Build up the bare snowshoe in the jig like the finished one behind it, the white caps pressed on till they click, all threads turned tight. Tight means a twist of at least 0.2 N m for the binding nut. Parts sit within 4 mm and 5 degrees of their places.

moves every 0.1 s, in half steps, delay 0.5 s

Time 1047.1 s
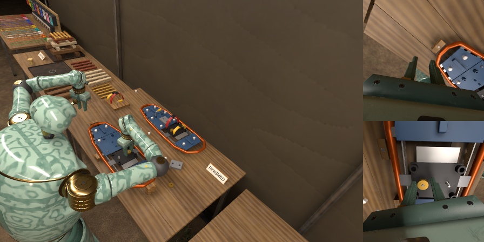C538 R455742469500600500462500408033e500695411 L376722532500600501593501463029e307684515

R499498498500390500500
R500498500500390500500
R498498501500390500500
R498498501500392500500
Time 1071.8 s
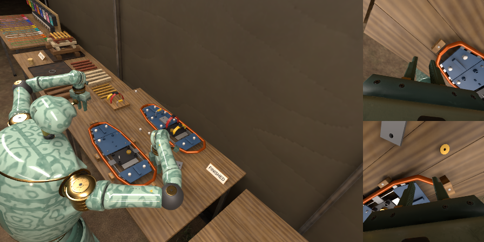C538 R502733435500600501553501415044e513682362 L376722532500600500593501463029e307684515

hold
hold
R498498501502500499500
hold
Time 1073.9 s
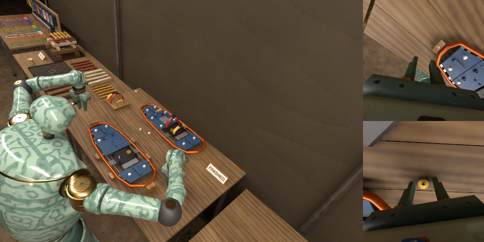C538 R518751427500600501585500447026e513688354 L376722532500600501593501463029e307684515

R467434514500474500500
R449428523498460501500
R432428530498448501500
R418444538500438500500e502464547
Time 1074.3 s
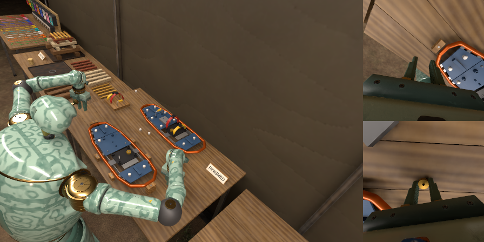C538 R517750427500600500585500448025e513687354 L376722532500600501593501463029e307684515

R405470543500428500500e501470556
R400490545499422503500
R398498546501420502500
R398502546501420502500
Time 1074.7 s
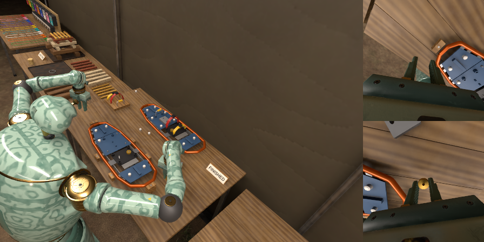C538 R509736431500600500595500468025e513681359 L376722532500600501593501463029e307684515

R396504547501420502500
R395506549501420502500
R396504547501420502500
R398504546501420502500
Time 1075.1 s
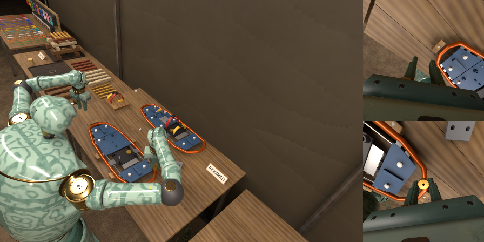C538 R489730439500600499598500521025e513676373 L376722532500600501593501463029e307684515

R396504547501420502500
R412508543501430502500
R437516530501452502500
R466518516501474502500
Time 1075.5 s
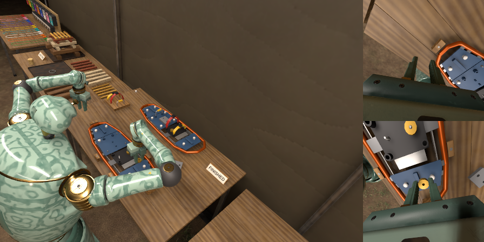C538 R468731449500600499570500572025e508673392 L376722532499600501593501463029e307684515

R483512507503488501500
hold
R497500499500498500500
hold
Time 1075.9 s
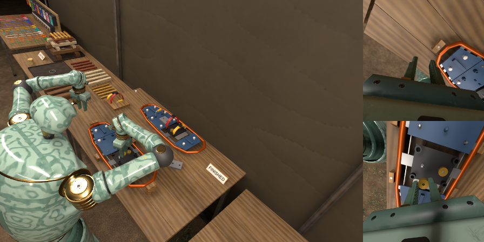C538 R448732457501600499523501597025e500672409 L376722532500600501593501463029e307684515

R500500500
hold
hold
hold
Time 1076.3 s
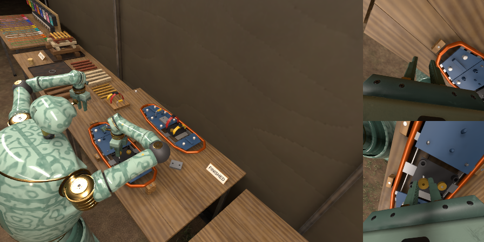C538 R445735459500600500515500599024e499673411 L376722532500600501593501463029e307684515

R497506499
R496514500503500501500
R497518499
R499516498
R500508500
R500502500
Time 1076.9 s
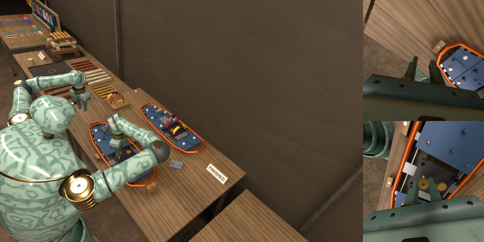C538 R445735459500600499515501599024e499673411 L376722532500600501593501463029e307684515

hold
hold
R499508498
R499514498500508500500
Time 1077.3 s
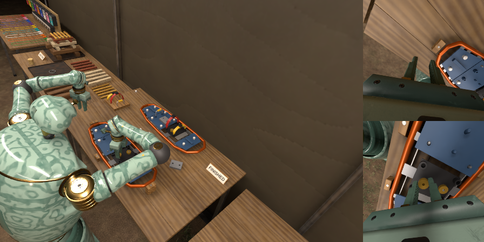C538 R444739459500600500515500599024e499676412 L376722532500600501593501463029e307684515

R499512498500544500500
R500504500500582500500
R500500500500604500500
R499500498500608500500
R499500498500608500500
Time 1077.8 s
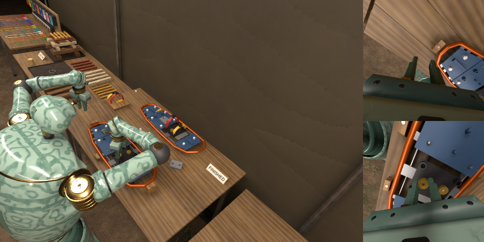C538 R444740459500600500515500599024e499677412 L376722532500600501593501463029e307684515

R499500498500608500500
R499500498500608500500
R499500498500608500500
R499500498500608500500e497538503
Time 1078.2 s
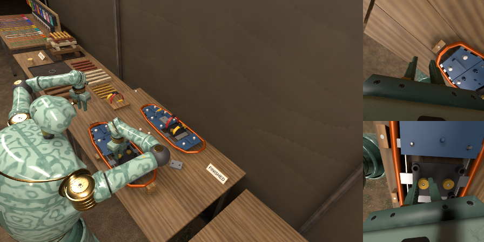C538 R444741459500600500568500573024e500681412 L376722532500600501593501463029e307684515

R499500498500608500500
R499502498501608502500
R499502498501608502500
R499502498498608501500
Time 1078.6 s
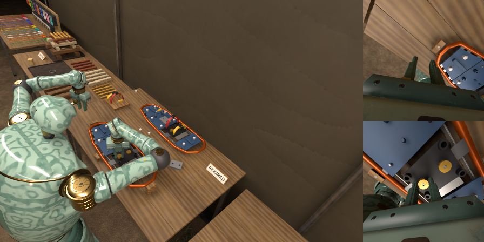C538 R444741459500600501600500503024e500686412 L376722532500600500593501463029e307684515

R499502498498608501500
R499502498500608500500
R499502498500608500500
R499502498500608500500e496522502
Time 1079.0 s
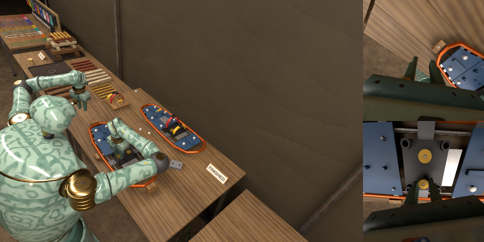C538 R444741459500600501573500431024e500694412 L376722532500600501593501463029e307684515

R499502498500606500500e498508501
R499502498500606500500
R499502498500608500500
R499502498500608500500
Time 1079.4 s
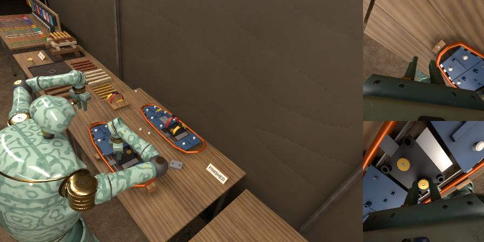C538 R444741459501600500502500400024e498700412 L376722532500600500593501463029e307684515

R497502499500600500500
R497502499500564500500
R497502499501524502500
hold
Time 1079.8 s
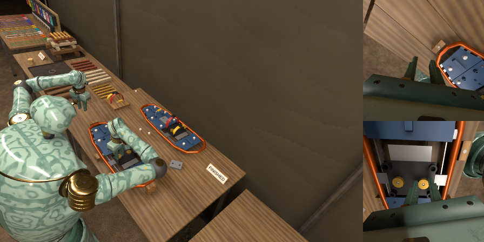C538 R444741459501600500431500428024e497703413 L376722532500600501593501463029e307684515

hold
R499502498500498500510
hold
hold
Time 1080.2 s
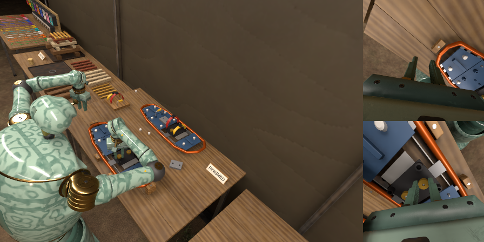C538 R444741459500600500402500478024e496707413 L376722532500600501593501463029e307684515

R500498500
R500498500500492500500
R500498500500456500500
R500498500500416500500
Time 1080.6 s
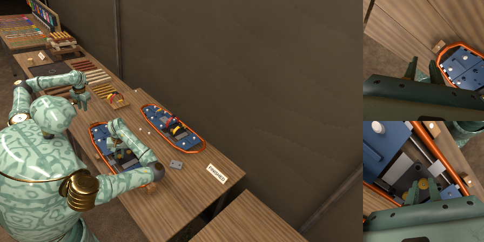C538 R444741459500600500402500478033e496708413 L376722532500600500593501463029e307684515

R500498500500398500500
R499498498500394500500
R497500499500392500500
R500498500500392500500
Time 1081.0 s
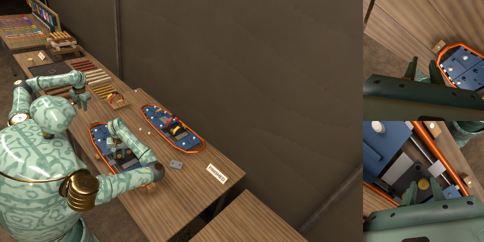C538 R444741459500600500404500473033e496706413 L376722532500600501593501463029e307684515

R500498500501394502500
R500498500501394502500
R499500498500394500500
R499498498500392500500
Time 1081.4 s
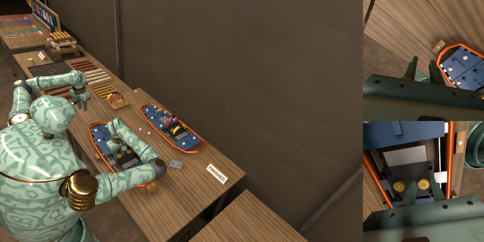C538 R444741459501600500447500415033e498699413 L376722532500600501593501463029e307684515

R499498498500392500500
R500498500500392500500
R500498500500392500500
R498498501500394500500
